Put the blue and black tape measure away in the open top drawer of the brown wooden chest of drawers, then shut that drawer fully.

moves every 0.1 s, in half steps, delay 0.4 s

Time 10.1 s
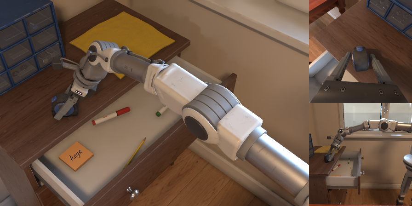C547 R433696423442581505508500600055e528627359

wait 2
R502490499
R506476498
R517452497500504500500
R532438494500512500500
R555446489500522500500
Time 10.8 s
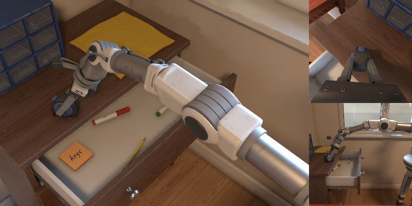C547 R433696423442581505508500600032e528627359

R573466485500530500500
R581486482500536500500
R583498481499538498500
R584514483499538498500
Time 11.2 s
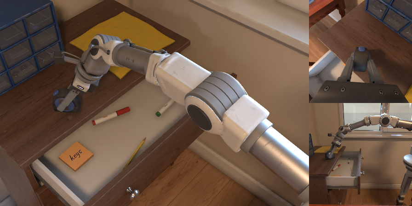C547 R436689423442581506511500599032e529615357

R582530484499538498500
R564562488499528498500
R541588490499518498500
R521608496500508500500
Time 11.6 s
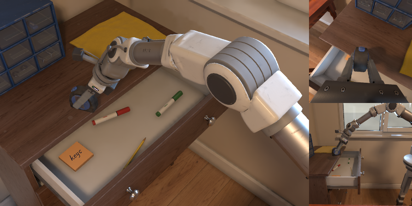C547 R451685419445581520533500594032e534592349

R508612497500504500500
R503602501
R499588498
R500562500
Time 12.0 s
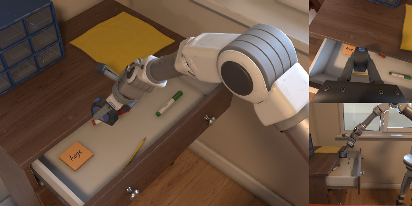C547 R464695417450581530551500586032e538588349

R500540500
R500518500
hold
hold
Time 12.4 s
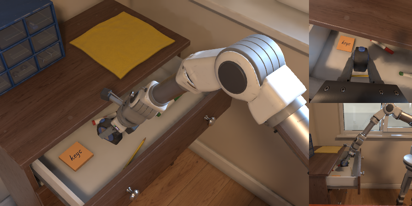C547 R465716417451582531553500585032e540600360

R499498498
hold
R499502498
R500508500
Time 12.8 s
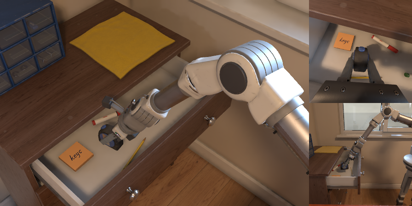C547 R465721417451582531553500585032e541605364

R500520500
R500534500
R500540500
R502536499
R501528502
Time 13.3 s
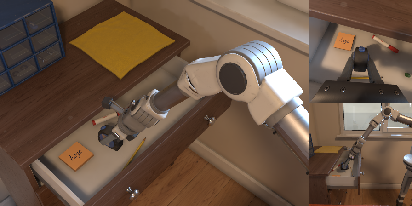C547 R465722417451582530553500585032e541606364

R500520500
R500514500
hold
hold
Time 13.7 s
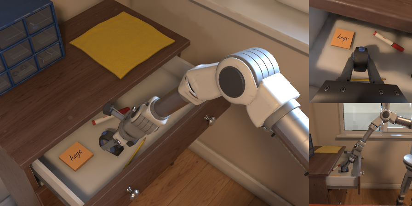C547 R465729417451582530553500585032e542612367

hold
hold
R500500500500500500540
R500500500500500500540
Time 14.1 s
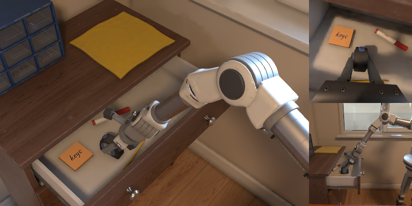C547 R465733417451582531553500585032e543615369

R502502499500500500540
R502502499500500500528
hold
hold
hold
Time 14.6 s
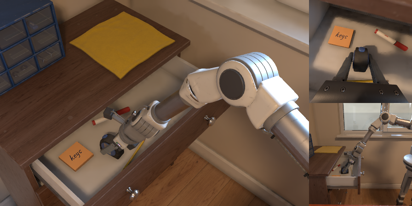C547 R465732417451581531553500585052e543615369

hold
R502488499
R505472497
R512444493
R519422488500500500497
R528402485
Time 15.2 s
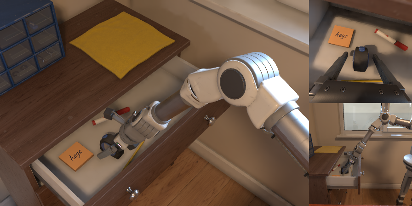C547 R465733417451581531553500585080e543615369

R537394479500500500486
R550396471499500498500
R564408462497500495479
R583432452494502490500
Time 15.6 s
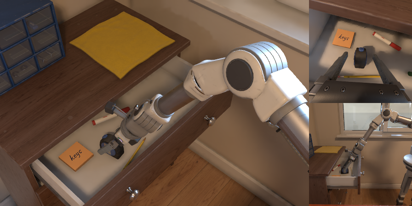C547 R467723415451581531553500585078e545606367

R598454445489504486468
R608480439487506482500e506432430
R608502439485506481472e499450439
R600536441487506480500e499480472
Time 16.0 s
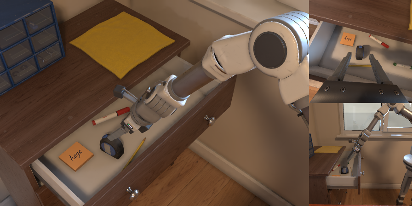C547 R476703410451582531553500585050e552586359

R583566452488506481500e501508509
R553588471491504486500
R523590488
R507572496
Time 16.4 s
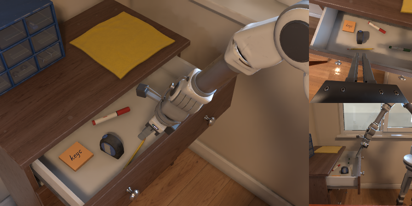C547 R496697399461588526555500583004e555572347

R502548499
hold
R500508500
hold
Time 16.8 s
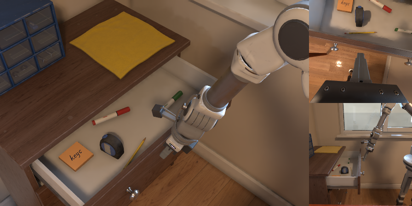C547 R507712393470593522558500582000e557577353

hold
hold
R493500504
R486500511
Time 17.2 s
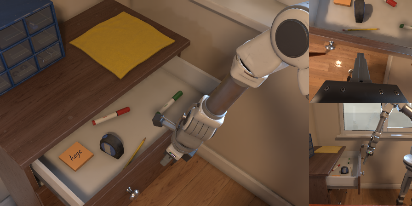C547 R507718393470593522558500582000e559582359

R477500519
R471500525
R462500533501498502500
R451500545502498503500
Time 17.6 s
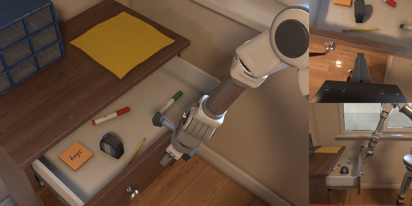C547 R507718393470593522558500582000e558582359

R431500563503498505500
R423500570506500506500
R420500572506500506500
R421500574506500506500
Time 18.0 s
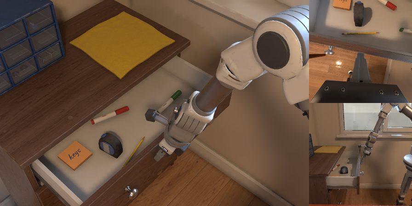C547 R502718398469593521557500582000e551584356

R421500574506498506500
R421500574507498507500
R421500574507500507500
R423500572506500506500
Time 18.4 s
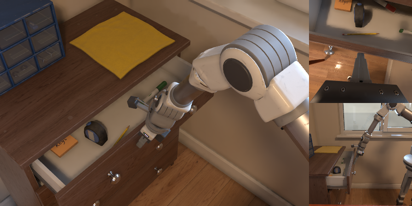C547 R488718410467592522557501582000e539591353

R432498564506500506500
R444498554
R459498540505500504500
R468498532
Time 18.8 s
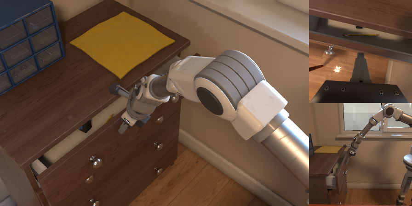C547 R474718423463590524556501583000e531602353

R476498525
R480498520
hold
hold
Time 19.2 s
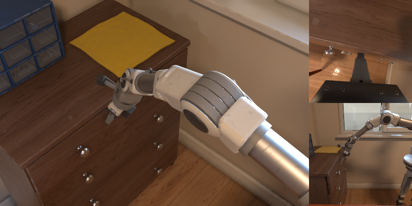C547 R464718431462589525555501583000e526614354

hold
hold
R497498507
R506494498504500502510
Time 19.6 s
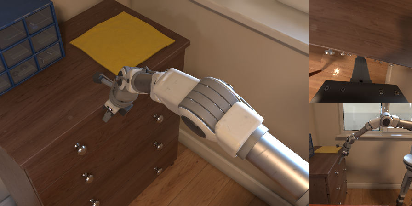C547 R463718432462589524555501583000e525618354

R526488481504500502508
R548478463500500500535
R560460448498500497500e530404484
R560440445497500495540
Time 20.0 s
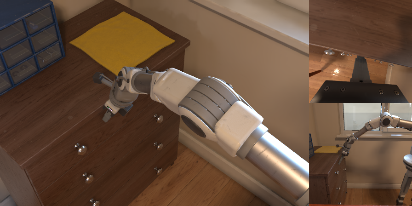C547 R463718432462589525555501583000e525618354

R553434450496500493540
R544442458495502492540
R531458471496502493527
R522472482
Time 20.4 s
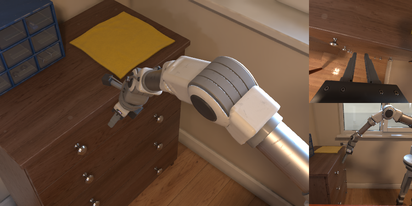C547 R471712425462589525556500583032e528605352

R512486493
hold
hold
hold
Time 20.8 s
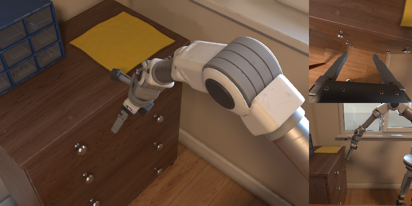C547 R479702418466591524556500583080e532590345

hold
hold
hold
hold
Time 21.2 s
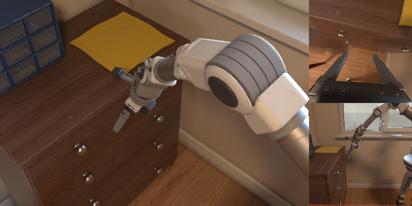C547 R480701417466591523556500583080e533588344

hold
hold
hold
hold
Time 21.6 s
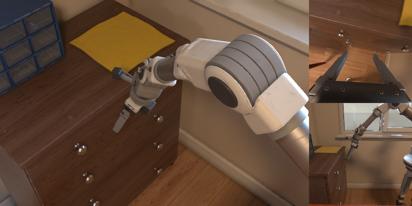C547 R480701417466591523556500583080e533588344

hold
hold
hold
hold
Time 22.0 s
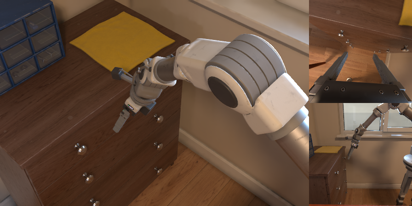C547 R480701417466591523556500583080e533588344

done
